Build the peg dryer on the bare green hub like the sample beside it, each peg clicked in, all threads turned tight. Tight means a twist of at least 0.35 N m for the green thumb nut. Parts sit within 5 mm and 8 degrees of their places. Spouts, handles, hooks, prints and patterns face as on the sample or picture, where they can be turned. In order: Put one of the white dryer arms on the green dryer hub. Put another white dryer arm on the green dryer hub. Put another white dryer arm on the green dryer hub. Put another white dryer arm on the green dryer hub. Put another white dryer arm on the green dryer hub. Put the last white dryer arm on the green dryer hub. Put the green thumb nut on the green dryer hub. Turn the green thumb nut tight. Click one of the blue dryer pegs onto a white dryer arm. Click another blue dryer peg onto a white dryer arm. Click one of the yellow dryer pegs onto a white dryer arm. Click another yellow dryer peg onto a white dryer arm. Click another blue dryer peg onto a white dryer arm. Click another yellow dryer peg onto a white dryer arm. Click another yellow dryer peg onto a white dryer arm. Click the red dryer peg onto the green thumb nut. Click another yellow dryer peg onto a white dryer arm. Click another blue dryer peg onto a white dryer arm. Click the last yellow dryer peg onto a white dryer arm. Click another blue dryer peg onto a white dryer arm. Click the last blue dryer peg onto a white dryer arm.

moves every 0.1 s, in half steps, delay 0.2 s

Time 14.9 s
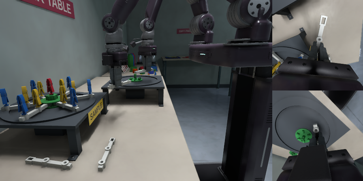C516 R515536476500600500562501421010e550417482 L477541416500600500575500434010e525435408

B506506449
B505504458
B504503467
B503502478
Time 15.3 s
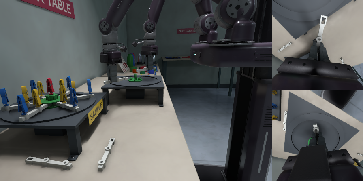C516 R519536488499600500548501412010e554417488 L472541435500600500563500423010e518435419

B502502489
hold
hold
hold
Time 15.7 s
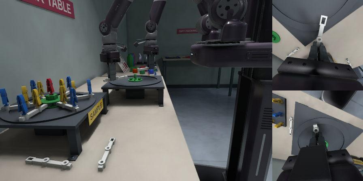C516 R521536492500600500543501410010e555417489 L470541442500600500559500419010e516434422

hold
R502500501
R503508503
R503516505500502500500
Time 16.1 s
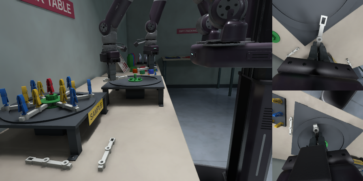C516 R521536492500600500543501410010e555417489 L470541442500600500559500419010e516435422

R503522505
R505522505500502500500
R503516503
hold
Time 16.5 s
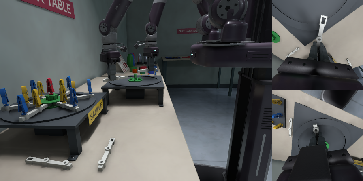C516 R521540493500600500542500409010e552420490 L470541442500600500559500419010e516435422

hold
hold
R501504498
R503510495
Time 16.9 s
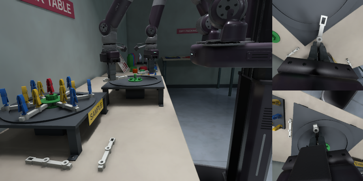C516 R521542494500600500542500409010e552421490 L470541442500600500559500419010e516435422

R503516495
R503520495
R501524498
R501522498
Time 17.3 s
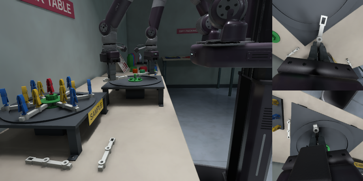C516 R522545493500600500542500409010e549423490 L470541442500600500559500419010e516435422

R500518500
R502512500
R502506500
hold
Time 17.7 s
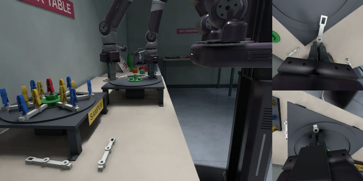C516 R521549493500600500542500409010e547426490 L470541442500600500559500419010e516434422

hold
R502504500500502500514
hold
R502502500500500502500
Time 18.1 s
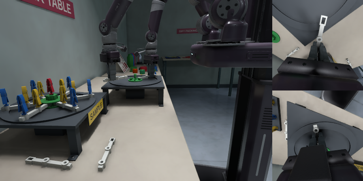C516 R522549493500600500542500409024e547426490 L470541442500600500559500419010e516435422

hold
R504494499 L502498501
R502484500500502500500 L506496515500504500500
R500472502500504500500 L508494535500508500500
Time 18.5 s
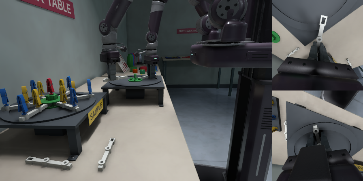C516 R522550493499600501542501409024e547426490 L470541442500600500559500419010e516435422

R503462512500508500500 L511490565500514500500
R504460526500514500500 L515488591500518500500
R506476554500522500500 L516490603500522500500
R508498580500528500500 L517496599502522500500
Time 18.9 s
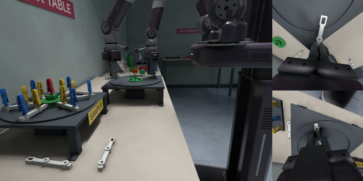C516 R522543495499600501536501407024e551421491 L472539454500600499552499414010e518436429

R508512597500530500500 L513504573502516500500
R507516599502530500500 L508512541502510501500
R506512579502524500500 L502510516
R506508552502518500500 L503506503
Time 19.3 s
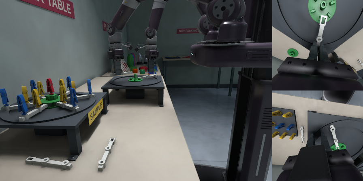C516 R523544514499600500516500401024e552423503 L475540470500600499541499409010e519441437

R504502524
hold
R502498500
hold
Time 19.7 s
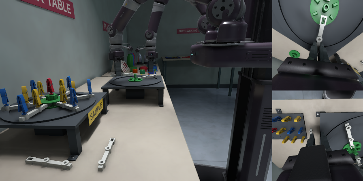C516 R524545521500600500508500400024e552424508 L475541471500600500540500409010e519442437

hold
hold
L501510496500498500500
L501520494
L501518496500498500500
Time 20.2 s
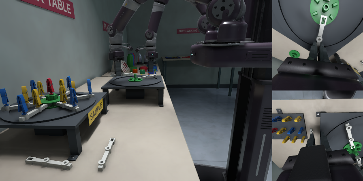C516 R524545521500600501508501400024e552424508 L475541471500600500541500409010e519442437

L501510498
hold
hold
hold
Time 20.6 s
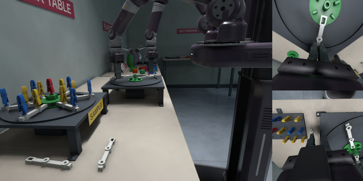C516 R524545521500600501508501400024e552424508 L475545470500600500542500409010e518444438

L500500500
L500506500
L502512500
L501518498
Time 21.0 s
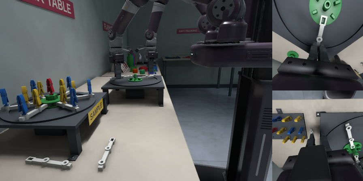C516 R524545521500600501508501400024e552424508 L475545471500600500542500409010e518445438

L501516498
L501512498
L502506500
hold
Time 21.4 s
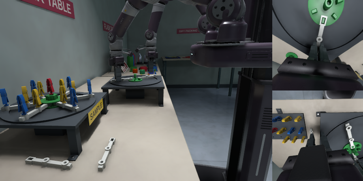C516 R524545521500600501508501400024e552424508 L474549471500600500542500409010e518447439

hold
L501504498500500500526
hold
hold
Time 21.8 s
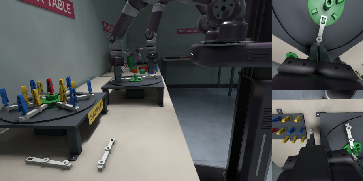C516 R524545521500600501508501400024e552424508 L475549470500600500542500409028e517447439

hold
R500498500 L503494497
R494500508500504500500 L503484497
R482504519500508500500 L501472498500498500500
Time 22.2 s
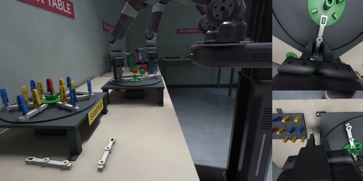C516 R524545521500600501508501400024e552424508 L475549470500600500542500409036e517447439

R464510537500514500500 L500460490500496500500
R449516553500518500500 L498456476500492500500
R447526555500520500500 L496474448500486500500
R452532550500518502500 L492496422500482500500
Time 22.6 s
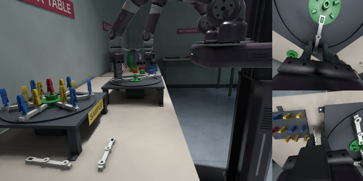C516 R517548528500600500499500400024e548429512 L474542468500600500544500410036e519441436

R467532534502514501500 L491512401500482498500
R483526516 L490516397500482500500
R495514503 L493514417500486500500
L497508445500490500500
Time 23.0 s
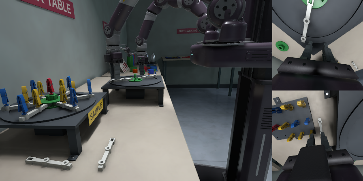C516 R509555536500600500489500401024e543438517 L472543450500600500556500417036e517437426

R502500500 L500502473
L502500491498498500500
R502500500500502500500
hold
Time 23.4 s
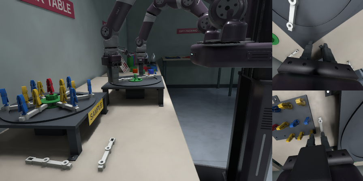C516 R509555537500600501489501401024e542438517 L472545443500600500559500420036e515437423

R501498498500500500500
hold
R501498494496500501500
R502500489492500502500
R500502484486500501500
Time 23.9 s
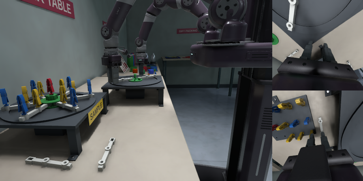C516 R509555536500600501489501401024e542438517 L472545443500600500560500420036e515437423

R501506479482500502500
R500516484484500502500
R501528487490500502500
R503540493
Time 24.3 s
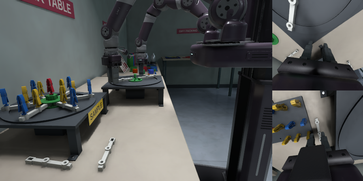C516 R509557533499599490489490401024e542441520 L472545443500600500559500420036e515437423

R501546498498500500500
R501550498
R502548500
R502538500
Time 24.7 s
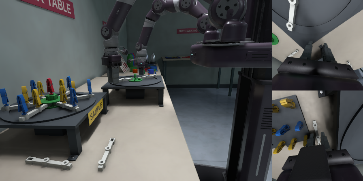C516 R509566532499599486489486402024e539449522 L472545443500600500559500420036e515437423

R502526500
R501512498
hold
hold
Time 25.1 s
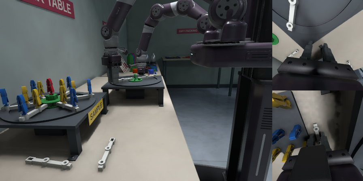C516 R509574532499599486489486402024e538454523 L472545443500600500559500420036e515437423

hold
hold
R502498500500500500476
hold
hold
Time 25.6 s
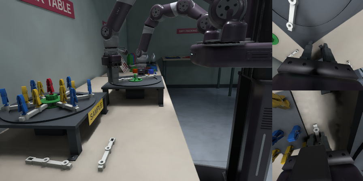C516 R509574532498599487489486402015e538454523 L472545443500600500559500420036e515437423

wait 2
R501494498
R500488500
R500476502504500501500
R501466504506500501500
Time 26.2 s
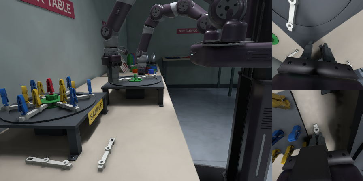C516 R509573532498599486489486402010e538453523 L472545443500600500559500420036e515437423

R502454508510500500500
R503446512512500497500
R503442512514500497500
R503448512512500497500
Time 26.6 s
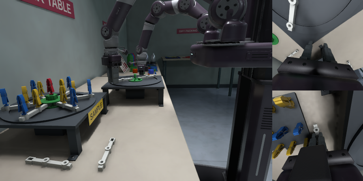C516 R509566534498600492489492401010e540445520 L472545443500600500559500420036e515437423

R502462510510500500500
R501476506
R502488501504500499500
hold
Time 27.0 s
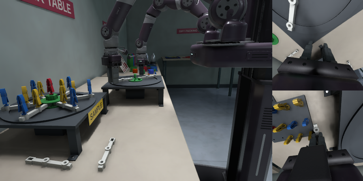C516 R509556536499600500489500401010e542439518 L472545443500600500559500420036e515437423

hold
hold
R501494498500494500500 L503498485500498500500
R501488498500488500500 L502500467500494500500
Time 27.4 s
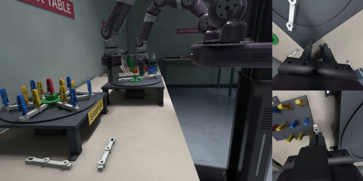C516 R509556536500600501489501401010e542438517 L472545443500600500559500420036e515437423

R501478498500478500500 L504500439500486500500
R501472496500470500500 L505500415500480500500
R501468494500464500500 L505500398500478500500
R500470492500462500500 L508502391500476500500
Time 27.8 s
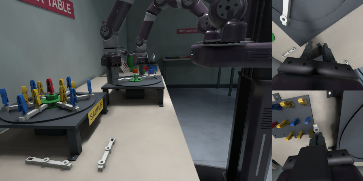C516 R509553536500600501501501400010e544436517 L472545434500600500565500424036e515435416

R497474486500462500500 L507502390500476500500
R495480481500462498500 L507502390500476500500
R494484475500462498500 L505502390498476500500
R493486471500462500500 L505502390498476500500
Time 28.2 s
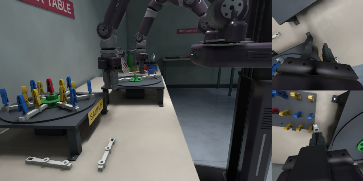C516 R508547534499600501528501404010e545432514 L473546412500600501577500436036e514432403

R493488469500462500500 L508504391498476500500
R493490469500462500500 L508506391498474499500
R491490469500462500500 L508512391498476499500
R491490471500462500500 L506520394498476500500
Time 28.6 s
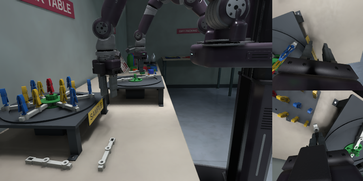C516 R507545528500600501554501416010e545430510 L474547389500600500587500451036e514432389

R493488471500462500500 L506530396498476500500
R493488471498462500500 L505540400498476500500
R493490471498462500500 L506546402498476500500
R493490471500462500500 L504550404498476500500
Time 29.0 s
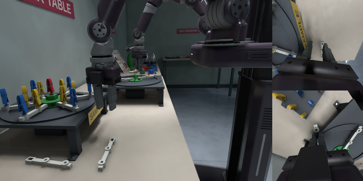C516 R504543522500600501575501434010e544429506 L475552367500600500594500467036e513439376

R493490469500462500500 L504550413498478500500
R491488471500462500500 L505546423498480500500
R491488471500462500500 L504538448498486500500
R494490473498462500500 L503528470499492502500
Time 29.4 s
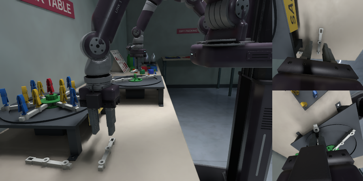C516 R502541515500600500591501458010e544427502 L476563348501600500598499483036e512450364

R494496475498466500500 L502514489
R495502479500470500500 L501506498
R496508484500478500500 L500500502
R500514492498488500500
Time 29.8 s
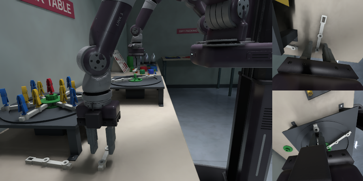C516 R500540509499600500598501483010e543427499 L476568342500600500599500488036e512454361

R501510498
R502504501500498500500
R502500501
hold
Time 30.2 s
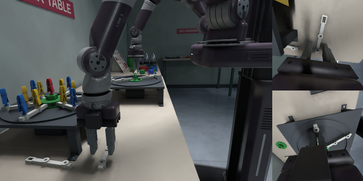C516 R500542508500600499600500491010e542429499 L476568342500600500599500488036e512454361

hold
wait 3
R503498503
L503496503
hold
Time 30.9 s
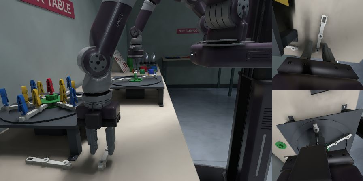C516 R500542508500600500600500491010e542429499 L476568342500600500599500488036e512454361

hold
hold
R502500501499500496500 L500498500
R504500501500500492500
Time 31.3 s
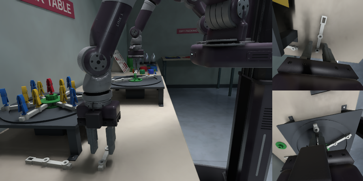C516 R500542508500600500600500491010e542429499 L476568342500600500599500488036e512453361

R502500501500502490500
R502500501499502488500
R505506503497500488500
R505510503498500490500
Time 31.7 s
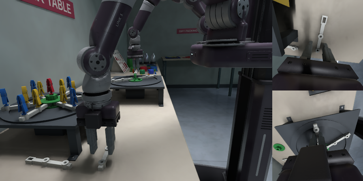C516 R500542508507600499599493490010e540431499 L476568342500600500599500488036e512454361

R504510501
R502506501
hold
R502500501
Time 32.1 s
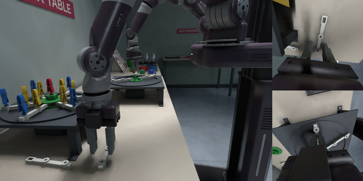C516 R500544508511599498599488491010e538433499 L476568342500600500599500488036e512454361

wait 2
R502500500
R502502500
R502510501500498500500
R502516501
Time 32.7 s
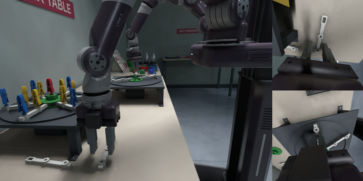C516 R500545508511599498599488491010e538434499 L476568342500600500599500488036e512454361

R502516501
R502512501
R502506501
hold
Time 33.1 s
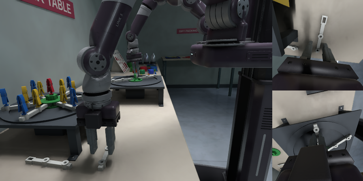C516 R500548508512599499599488491010e537436500 L476568342500600500599500488036e512454361

hold
L505502503
L507508503
L509518502500498500500
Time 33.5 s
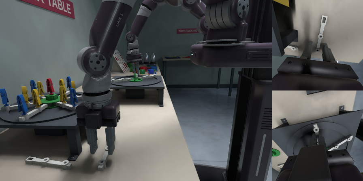C516 R501548508511599499599488491010e537436500 L476568342500600500599500488036e512454361

L508522500
L506520501
L502512501
hold
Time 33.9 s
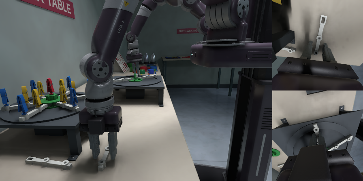C516 R501548508511599499599488491010e537436500 L477573342500600500599500489036e511457360

hold
hold
R502500501500500500526 L502498501500500500464
hold
hold
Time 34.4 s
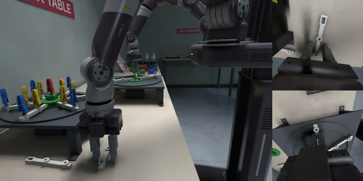C516 R501548508511599499599488491010e536436500 L477574342500600500599500489036e511458360

hold
R502494500 L503494503
R502484500500498500500 L503486505
R500476502500492500500 L505476523
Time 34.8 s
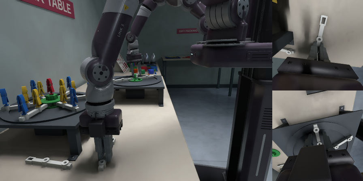C516 R501549508512599499599488491036e537436500 L477574343500600500599500489010e511458360

R497472507500484500500 L509468549
R488476511500476502500 L513462575
R479484515499468504500 L518462596
R474494519499464506500 L519462607
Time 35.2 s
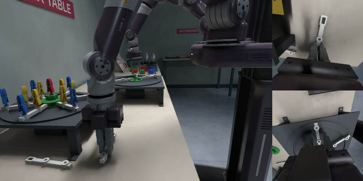C516 R500544508512599500599488499036e538433499 L478569349500600500599500489010e511450366

R470498519499462506500 L520464610
R471498517499462506500 L520464610
R471498517499462506500 L520464610
R471498517497462507500 L520462610
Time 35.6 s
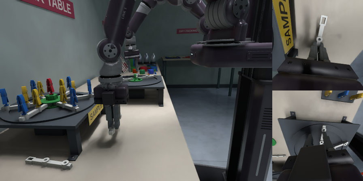C516 R494543512508600501596492526036e537435500 L482561371500600499599500489010e512440381

R471500517497462507500 L522462610
R471500517497462507500 L522464612
R471502517496462507500 L520464612502498500500
R471500517497464505500 L519464608
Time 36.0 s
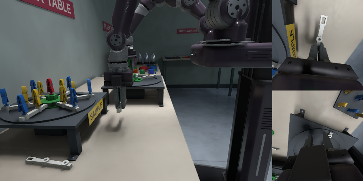C516 R487543515503600501586497552036e535438503 L486554394500600499599500489010e516432397

R471502517499464502500 L520464610
R473502517500462502500 L520466612
R473502517500462502500 L520470612
R473502517500464502500 L520472612
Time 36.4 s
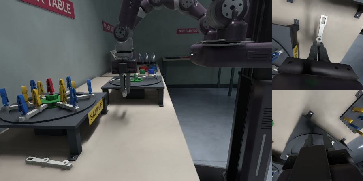C516 R481544519500600499569500573036e532442505 L489547417500600499599500489010e522427411

R475504514500466500500 L519472615
R478502511502470500500 L520476610
R485500508502478501500 L518480603
R493498504500488502500 L515490581
